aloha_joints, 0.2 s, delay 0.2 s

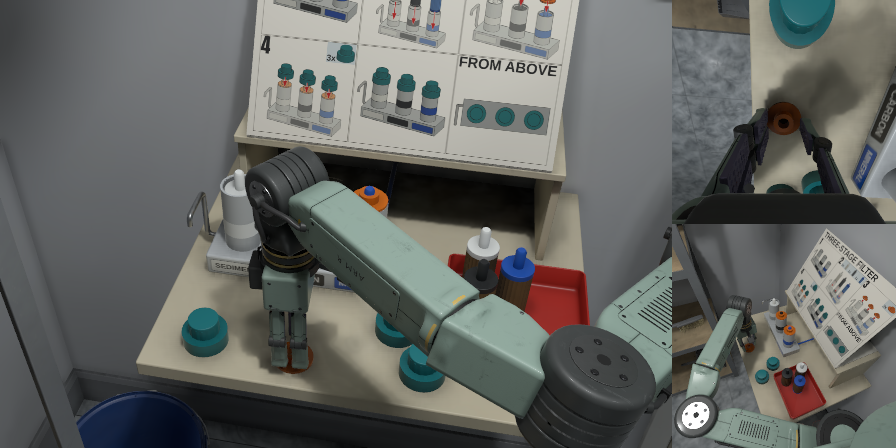R joints -75 101 83 100 78 94 138, 687 204 36, 0 0 -100, 27 -96 0, 41. Torso joints 558. Base. Camera 398 799 791, 28 -71 -65, -93 -38 1
[-1.309, 1.758, 1.457, 1.750, 1.363, 1.649, 2.409, 0.34, 0.558, 0.000, 0.000, 0.000]

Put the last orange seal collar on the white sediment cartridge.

[-1.312, 1.745, 1.472, 1.759, 1.378, 1.634, 2.406, 0.34, 0.558, 0.000, 0.000, 0.000]
